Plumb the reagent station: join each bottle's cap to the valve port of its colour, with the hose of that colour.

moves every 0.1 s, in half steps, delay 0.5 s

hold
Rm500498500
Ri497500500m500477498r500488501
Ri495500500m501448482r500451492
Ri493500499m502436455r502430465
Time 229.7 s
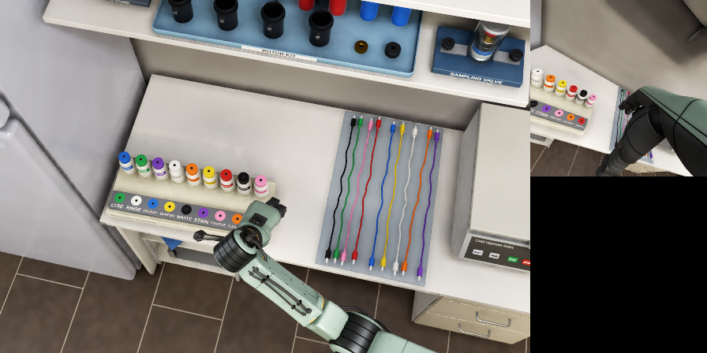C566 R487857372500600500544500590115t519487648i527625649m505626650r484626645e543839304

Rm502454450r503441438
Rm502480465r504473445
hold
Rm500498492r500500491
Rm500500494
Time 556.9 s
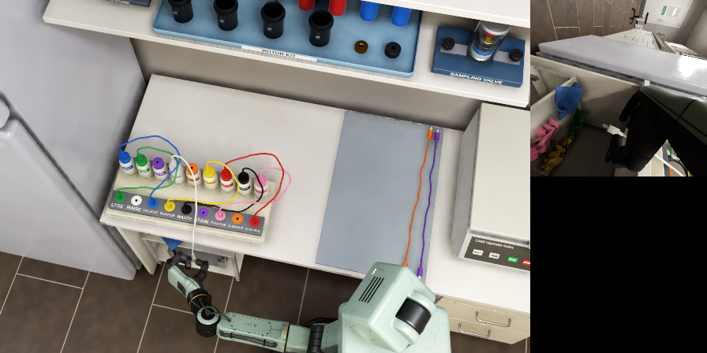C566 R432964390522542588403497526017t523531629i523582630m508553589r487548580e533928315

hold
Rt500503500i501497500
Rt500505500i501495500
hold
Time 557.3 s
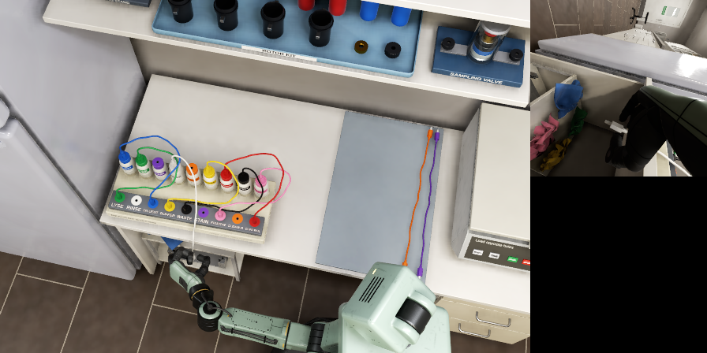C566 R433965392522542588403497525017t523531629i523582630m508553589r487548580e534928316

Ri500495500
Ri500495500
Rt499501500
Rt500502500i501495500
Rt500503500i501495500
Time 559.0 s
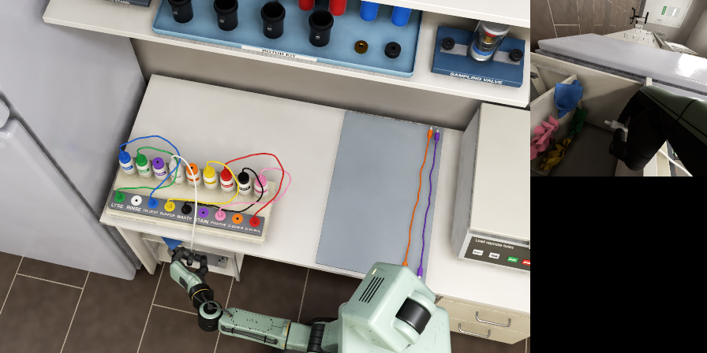C566 R433965392522542588403497525000t522542626i525568630m508553584r487549574e534928316

hold
Rm500501498r500501498
R498492498
R497480493m500501499r500501499
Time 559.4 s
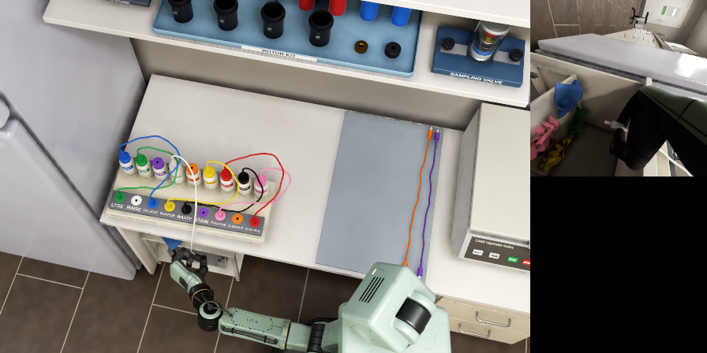C566 R433965392522542588403497525000t522542626i525569630m508553579r487550571e534928316

R498470489
R498466487
R498474491
hold
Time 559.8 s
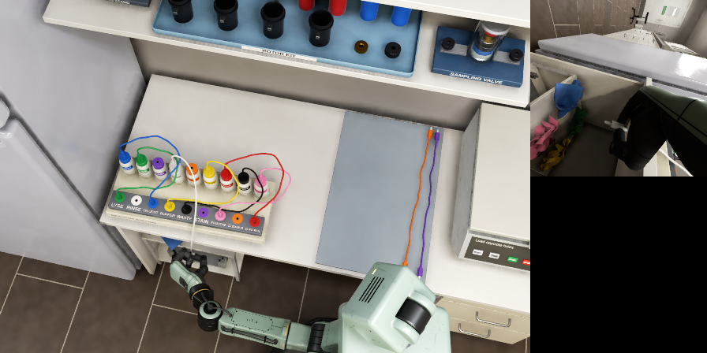C566 R433964392522542588403497525000t522542626i525569630m508554576r487551568e534928316

R498498500
hold
Rt504521490i505475482
R496492499
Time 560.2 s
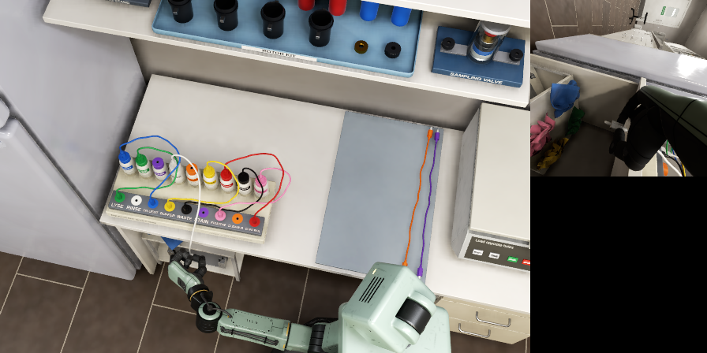C566 R433958390522542588403497525000t522542626i525569630m508554576r487551567e534928315

R490482498502500500500
R478462498504502501500
R464440497506504501500
R451422499508504500500
R445416499510504500500
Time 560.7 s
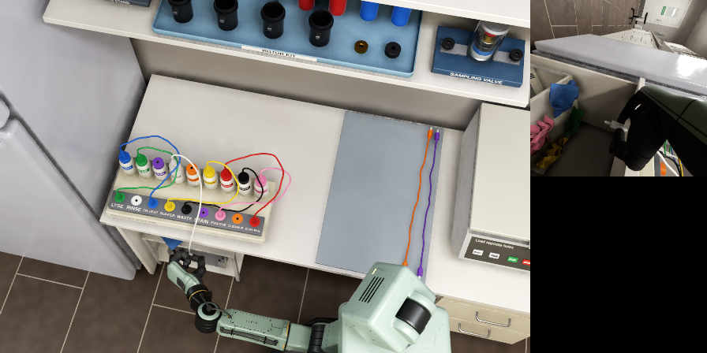C566 R432958390522542588403497525000t522542626i525568630m508554576r487551567e533928315

R440414507510506502500
R439414519510506502500
R435416530510504502500
R435422538512504500500
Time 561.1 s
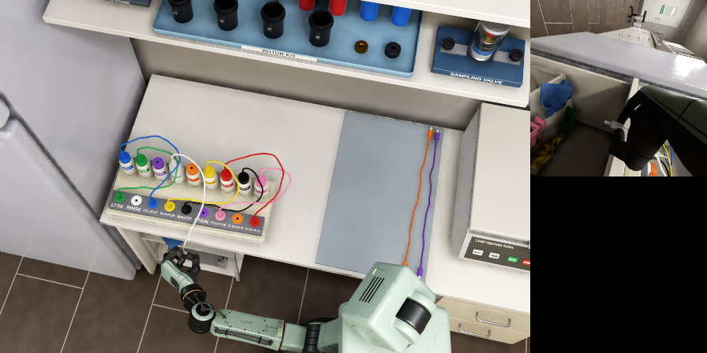C566 R426947389523539589404495527000t522542626i525568630m508554576r487551567e525926316

R435422542512504500500
R434422544510504502500
R436426545510504502500
R442434546510502502500
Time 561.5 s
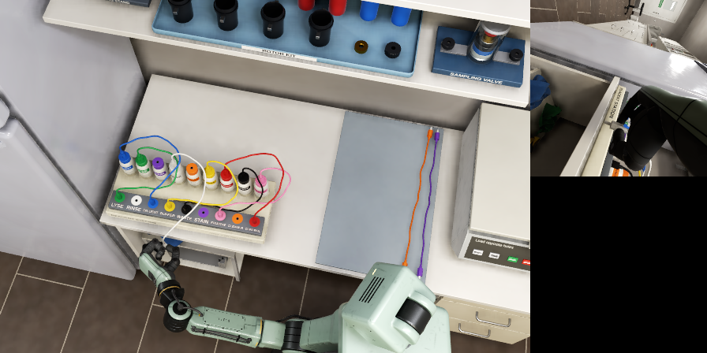C566 R413928392526532591405492530000t522542626i525568630m508554576r487551567e509919318

R458450547508502502500
R477472546
R490492541
R500502531t504521491i506475481
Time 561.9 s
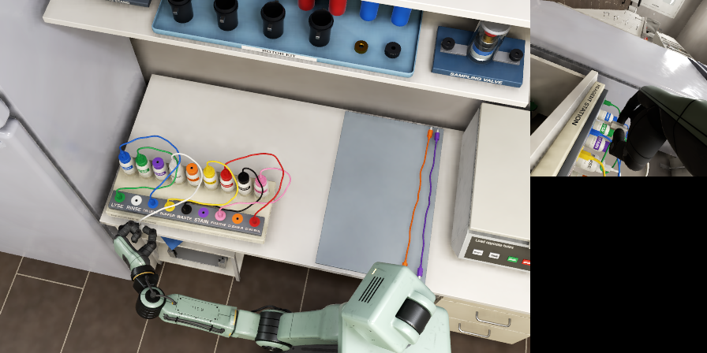C566 R399911401530525592406489533000t522542626i525568630m508554576r487551567e492908323

R503506517
hold
hold
hold
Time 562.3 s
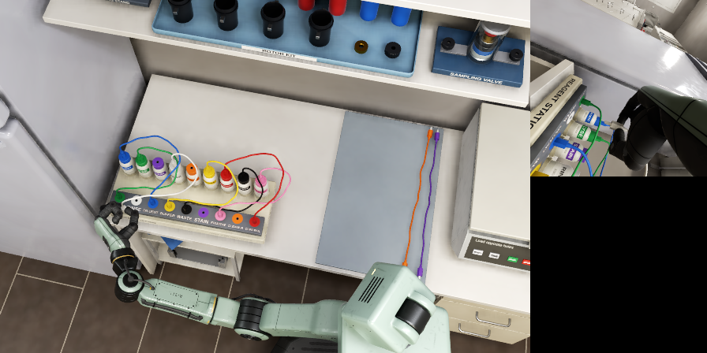C566 R391901412532521592407487535000t522542626i525568630m508554576r487551567e484900329

R502512500
R502526502
R500544502
R499556504500500498500
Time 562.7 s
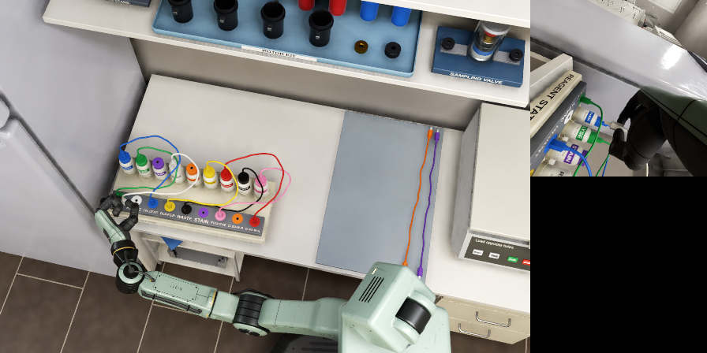C566 R391902415531521593407487534000t522542627i525568630m508554576r487551567e484900330

R502558509
R505548517
R505534525498500500500
R506520534
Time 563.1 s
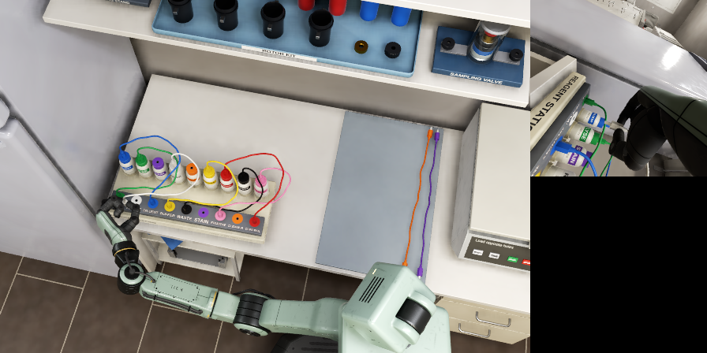C566 R391908415531521593407487534000t522542627i525568630m508554576r487551567e485900330

R507510536
R508502532
R504500523
R504498513
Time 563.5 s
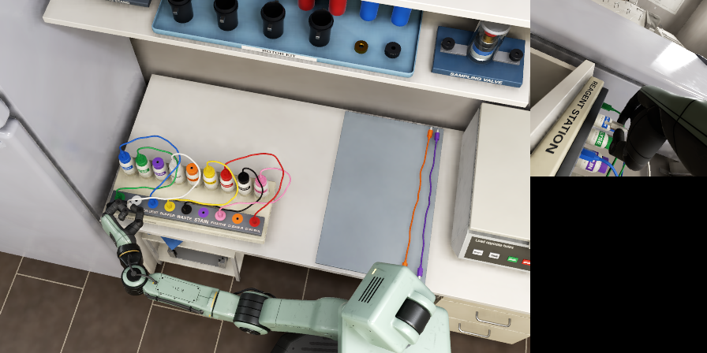C566 R392918419532521593407488535000t522542627i525568630m508554576r487551567e485900331

R503500507
hold
Rt504524487i506476484
hold
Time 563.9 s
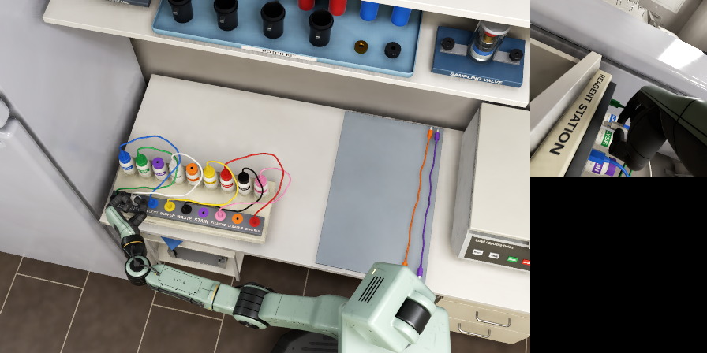C566 R393920425532521592407488535000t522542627i525568630m508554576r487551567e485898335

hold
R498502498t504524487i506475482
R498504498498500500500
R498508498
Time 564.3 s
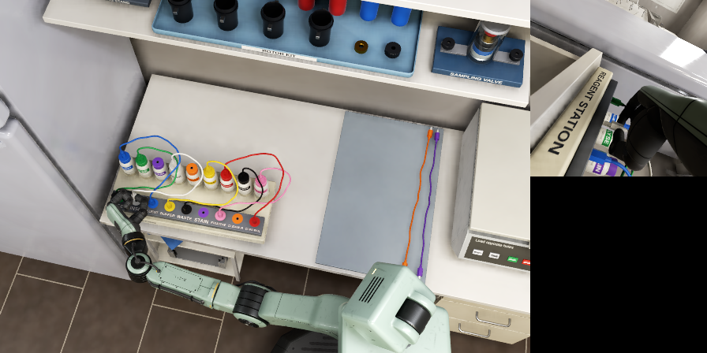C566 R393920426532521592407488535000t522542627i525568630m508554576r487551567e485899335

R500512500
R502512500
R502512500498500500500
hold
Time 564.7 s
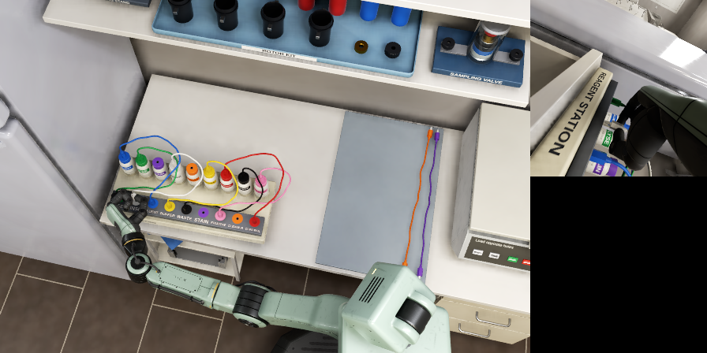C566 R393920426532522592407489535000t523542626i524568631m508554576r487551567e484898335

hold
R502508500
R502506500
R502500500
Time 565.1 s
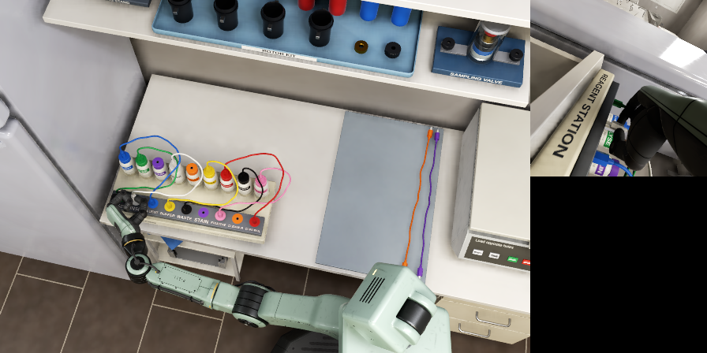C566 R393921426532522592407488535000t522543626i524568631m508554576r487551567e484898335

R502496500
R502494500
R500492500
hold
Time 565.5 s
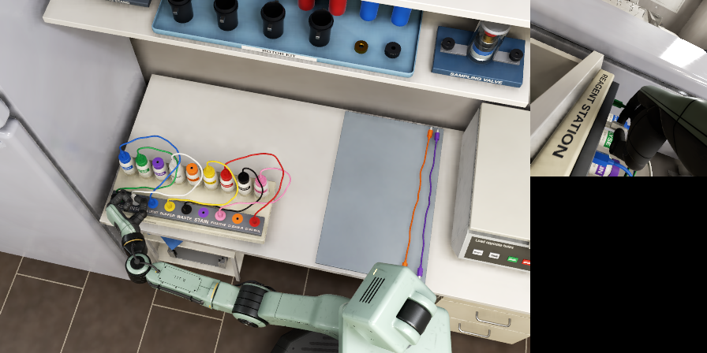C566 R393921426532523592407489535000t522543626i524568631m508554576r487551567e484898335

hold
hold
R502502500502500498500
R502506498503500496500
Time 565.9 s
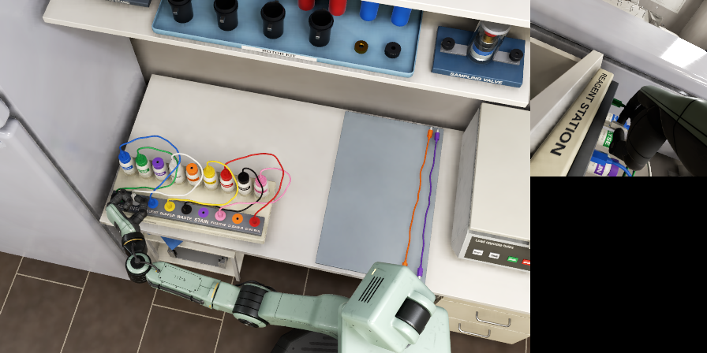C566 R393920426532522592407489535000t523542626i524568631m508554576r487551567e485898335

R500510498501500496500
R500510500
R502510500
R502508500
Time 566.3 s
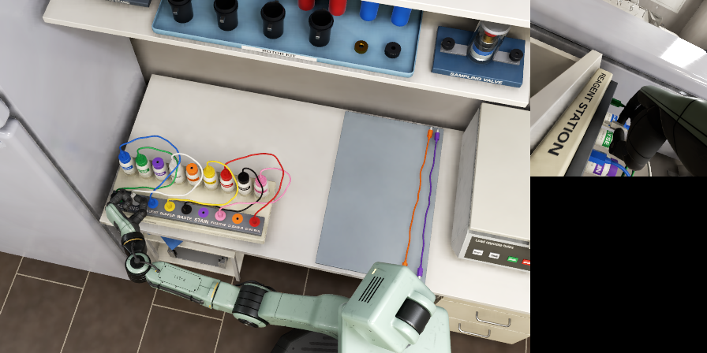C566 R393920426532522592407489535000t523542626i524568631m508554576r487551567e484898335

R500508500
hold
hold
hold
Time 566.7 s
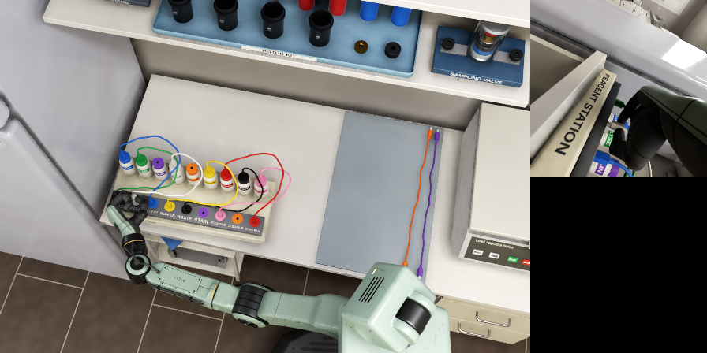C566 R393922426532521592407490535000t522542626i524568631m508554576r487551567e484898335

R502510502
R502512502
R502516500
R504520501500502500500
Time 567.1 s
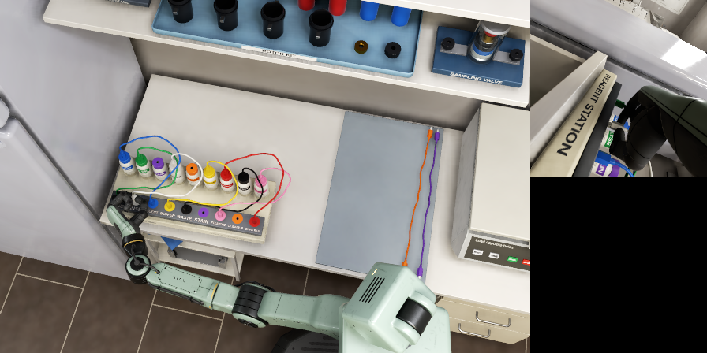C566 R393922426532521592407490535000t522542626i524568631m508554576r487551567e484898335

R504522503
R504522503500500500500
R506526503
R506528503
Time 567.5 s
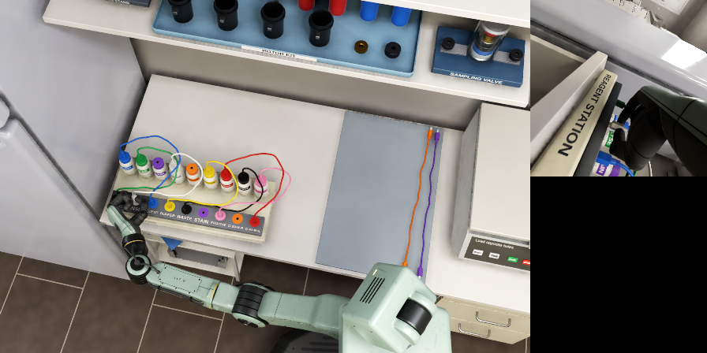C566 R393923426532521592407490535000t522543626i524568631m508554576r487551567e484898335

hold
hold
R504528503
R501530504
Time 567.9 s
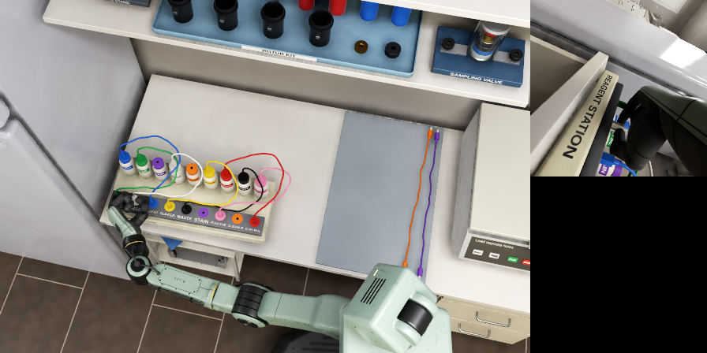C566 R393924426532521593407488535000t521543626i524569631m508554576r487551567e484898335

R503534505500502498500
R503540505
R505544505
R505546505499500496500
R503540505
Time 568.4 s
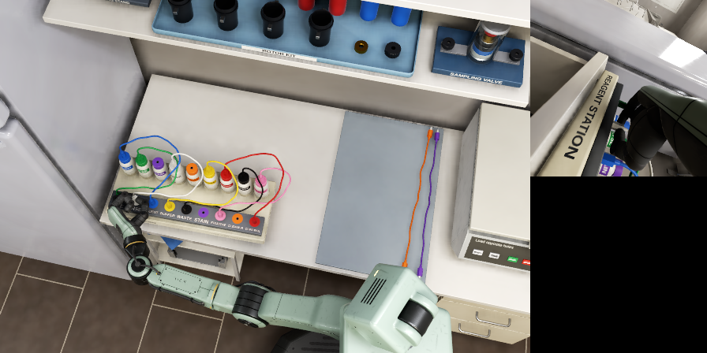C566 R393924426532521593407487535000t521543626i524568631m508554576r487551567e484897335

R503532505498502491500
R501526504496502489500
R501520504498502489500
R501518504
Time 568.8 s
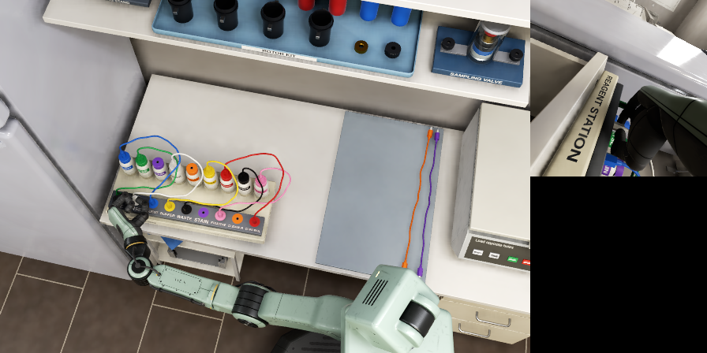C566 R393924426531521593407484534000t519543626i524569631m508554576r487551567e484897335

R501520504500502492500
R501520504
hold
Rt504519491i505480487
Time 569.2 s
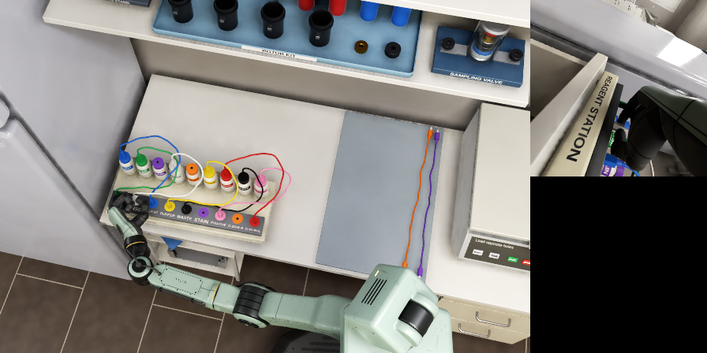C566 R393924426531522593407486534000t520543626i524568631m508554576r487551567e484898335

R501516504t501507497i501492496
R499514504t500499500i500499500
R500510502i500501500
R500504502
R499496504498502491500t500500499i500501499
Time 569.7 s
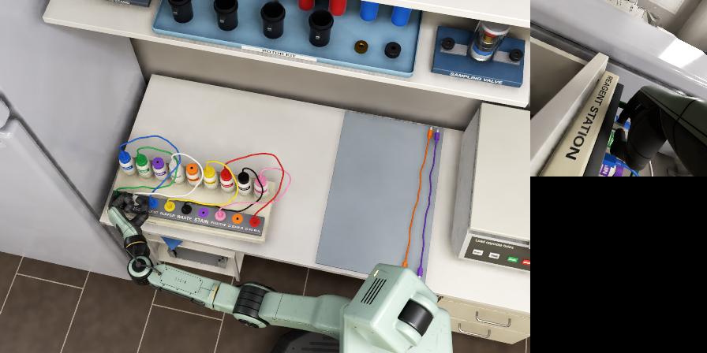C566 R393924426531521593407487534000t521543626i524568631m508554576r487551567e484898335

R499488504494502489500t500498500i500503499
R497484506494502491500t500494502i499508499m500499504r500499503
R497482506495502493500t501493502i499509499m500499507r500497507
Rt502495502i499509500m500500507r500497508
